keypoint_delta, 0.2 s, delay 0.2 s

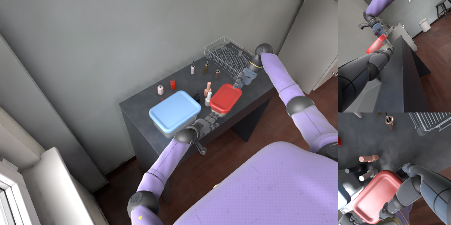R 286 798 694, -60 39 -70, 14 91 39, 83, tips 17 -11 104, 26 96 105, 7 96 105. L 145 885 522, 19 95 26, -57 32 -76, 25, tips 52 -88 63, 26 -129 85, 7 -129 85. Camera 906, -1 81 58, 100 2 0

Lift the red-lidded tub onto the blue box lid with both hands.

R492497495504493499495484488t500500500i500483503m500483503 L506488505495503490504500501t500500500i500493488m500493488
